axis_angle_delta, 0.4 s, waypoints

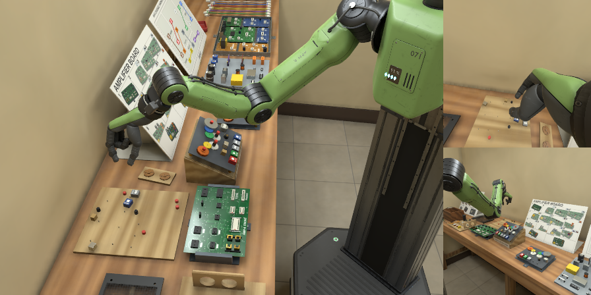R 679 -353 211, 32 20 -93, 53 -85 0, 13, tips 15 27 124, 15 67 125, 7 44 74, -10 40 66. Base. Camera 963 417 894, -46 -61 -64, -78 62 -2

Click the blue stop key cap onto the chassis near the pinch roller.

position: -1.4 -5.1 -15.4; rotation: -0.35 0.59 -0.72 2.8; gripper: 1.3; thumb: 0.0 0.0 0.0; index: 0.0 0.1 0.0; middle: 0.0 -0.1 0.0; ring: 0.0 0.0 0.0
base: 0.0 0.0 0.0
